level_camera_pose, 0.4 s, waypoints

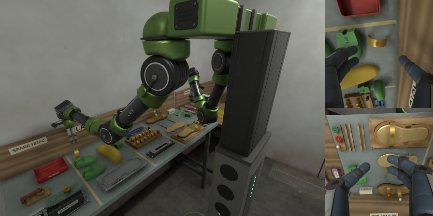R 252 431 1240, 0 100 0, -65 0 -76, 32, tips 0 -25 145, 12 24 147, -12 24 147. L -570 532 862, -3 100 5, -56 -6 83, 76, tips 0 47 146, 12 -47 147, -12 -45 147. Base. Camera 1504, -1 37 93, 100 2 0
R563608560500600500435500424032t500500500i500500500m500500500 L358633466497600505444494583076t500500500i500500500m500500500 B500500500

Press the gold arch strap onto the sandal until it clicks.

L356647466495600507444492582078t500502500m500499500
